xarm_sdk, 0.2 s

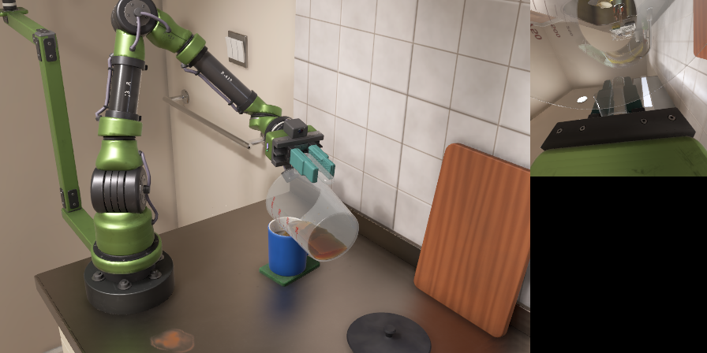R 266 -242 273, -17 -98 -11, 99 -17 0, 22. Camera -340 -934 698, 52 74 -43, 82 -58 0
arm.set_servo_cartesian([265.5, -241.8, 273.4, 179.3, 83.7, 79.4])
arm.set_gripper_position(198)

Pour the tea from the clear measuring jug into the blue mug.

arm.set_servo_cartesian([265.9, -235.1, 277.8, 179.4, 86.4, 79.6])
arm.set_gripper_position(0)
